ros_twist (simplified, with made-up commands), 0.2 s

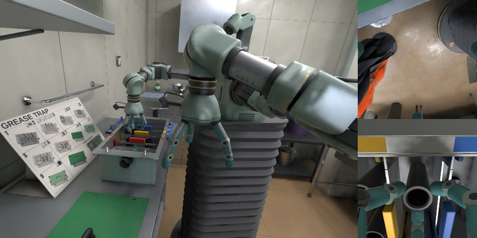R 487 -79 132, 0 -1 -100, -64 -77 1, 36, tips 0 -26 146, 23 14 146, -22 13 146. L 285 410 276, 0 0 -100, 0 -100 0, 142, tips 0 82 147, 71 -41 147, -71 -41 147. Base. Camera 382 790 492, -13 -94 -32, -99 11 7

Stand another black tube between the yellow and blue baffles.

right_twist: {linear: {x: -0.023, y: -0.076, z: 0.110}, angular: {x: -0.01, y: 0.01, z: -0.15}}
right_gripper: {position: 0.049}
right_thumb: {thumb_x: 0.000, thumb_y: -0.030, thumb_z: 0.000}
right_index: {index_x: 0.027, index_y: 0.013, index_z: 0.000}
right_middle: {middle_x: -0.032, middle_y: 0.017, middle_z: 0.000}
left_twist: {linear: {x: 0.000, y: 0.000, z: 0.000}, angular: {x: 0.00, y: 0.00, z: 0.00}}
left_gripper: {position: 0.142}
left_thumb: {thumb_x: 0.000, thumb_y: 0.000, thumb_z: 0.000}
left_index: {index_x: 0.000, index_y: 0.000, index_z: 0.000}
left_middle: {middle_x: 0.000, middle_y: 0.000, middle_z: 0.000}
cmd_vel: {linear: {x: 0.000, y: 0.000}, angular: {z: 0.00}}
